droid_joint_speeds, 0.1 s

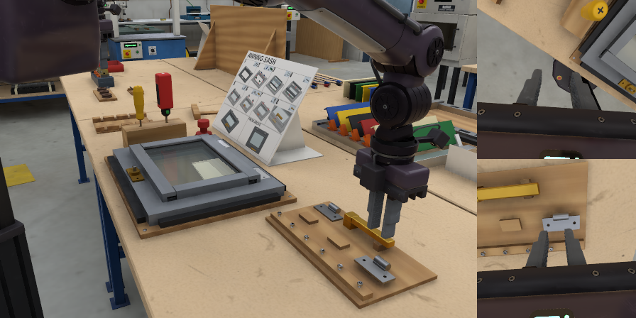R joints 87 105 -111 88 -66 2 -77, 256 -621 96, 0 0 -100, -50 -87 0, 22. L joints 129 59 -124 127 -79 15 -27, 384 244 268, 0 1 -100, -1 -100 -1, 40. Torso joints 849. Base. Camera -361 -764 452, 76 53 -37, 57 -82 0

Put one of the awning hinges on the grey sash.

[-0.16, -0.23, -0.30, -0.25, 0.44, 0.17, 0.03, 0.80, 0.00, 0.00, 0.00, 0.00, 0.00, 0.00, 0.00, 0.64, 0.000, 0.000, 0.000, 0.00]
